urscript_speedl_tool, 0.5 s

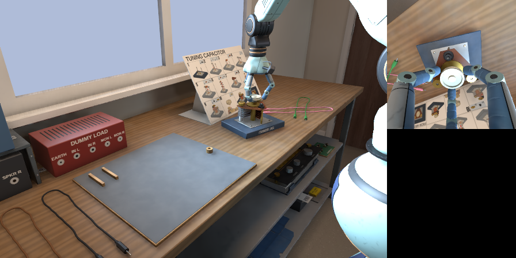R 225 304 984, 0 100 0, -98 0 18, 51, tips 0 -33 146, 30 17 146, -29 17 146. Base. Camera 1234, -1 40 91, 100 3 0

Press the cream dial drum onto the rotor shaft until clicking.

speedl(in_tool([0.002, 0.001, -0.035, 0.00, 0.00, 0.00]), a=5)
rq_move(201)
set_thumb([0.000, 0.013, -0.003])
set_index([-0.016, -0.010, -0.004])
set_middle([0.015, -0.010, -0.004])
set_base([0.000, 0.000, 0.000])
